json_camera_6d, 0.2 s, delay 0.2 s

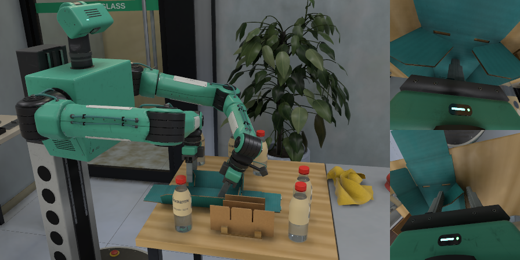R -11 172 1449, 0 99 16, 23 -16 96, 56. L 93 224 1371, -39 83 41, -22 34 -91, 0. Base. Camera 1493, -4 -94 -35
{"right": {"position": [-0.011, 0.172, 1.449], "rotation": [-0.974, -0.034, 0.223, 0.226, -0.157, 0.961], "gripper": 0.056}, "left": {"position": [0.093, 0.224, 1.371], "rotation": [0.894, 0.446, -0.050, -0.223, 0.343, -0.912], "gripper": 0.000}, "base": [0.000, 0.000, 0.000]}

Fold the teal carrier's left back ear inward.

{"right": {"position": [-0.046, 0.142, 1.443], "rotation": [-0.974, -0.037, 0.222, 0.225, -0.211, 0.951], "gripper": 0.056}, "left": {"position": [0.094, 0.231, 1.375], "rotation": [0.896, 0.441, -0.050, -0.221, 0.346, -0.912], "gripper": 0.000}, "base": [0.000, 0.000, 0.000]}
